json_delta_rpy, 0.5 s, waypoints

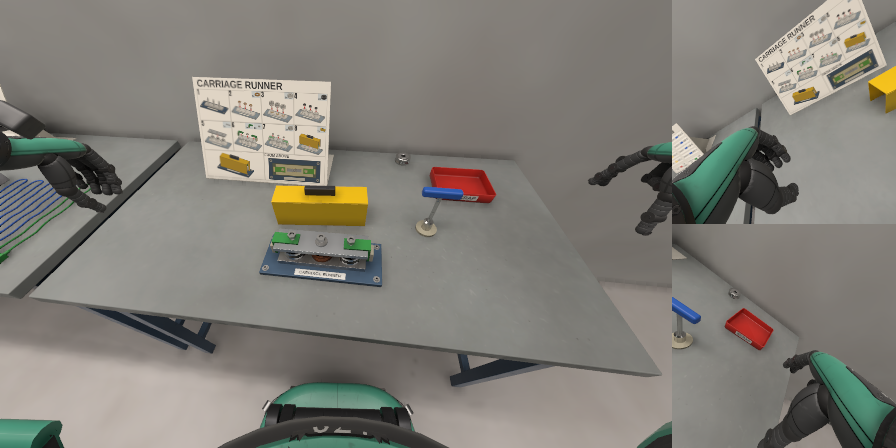R 428 -480 1020, 1 0 -100, 99 -14 1, 96, tips 15 -12 123, 24 105 124, 6 106 125, -10 40 67, -21 39 60. L 427 422 1017, 0 -1 -100, -99 -16 0, 30, tips 15 -24 124, 21 -69 125, 4 -70 126, -12 -69 122, -27 -72 110. Base. Camera 139 0 1288, 65 2 -76, 2 -100 0

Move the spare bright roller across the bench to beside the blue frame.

{"right": {"position": {"x": -0.3, "y": 0.9, "z": 0.5}, "rotation": {"roll": -0.1, "pitch": 0.0, "yaw": 0.0}, "thumb": {"thumb_x": -0.2, "thumb_y": 0.3, "thumb_z": 0.1}, "index": {"index_x": -0.3, "index_y": 0.2, "index_z": -0.1}, "middle": {"middle_x": -0.6, "middle_y": 0.0, "middle_z": 0.0}, "ring": {"ring_x": 0.0, "ring_y": 0.0, "ring_z": -0.2}, "little": {"little_x": 0.0, "little_y": -0.1, "little_z": 0.8}}, "left": {"position": {"x": -0.6, "y": 0.9, "z": -0.1}, "rotation": {"roll": -0.1, "pitch": -0.1, "yaw": 0.0}, "thumb": {"thumb_x": -0.4, "thumb_y": 0.3, "thumb_z": 0.0}, "ring": {"ring_x": 0.0, "ring_y": -0.1, "ring_z": 0.0}, "little": {"little_x": 0.0, "little_y": 0.4, "little_z": 0.0}}, "base": {"forward": -2.0, "left": -2.2, "turn_left": 14.7}}
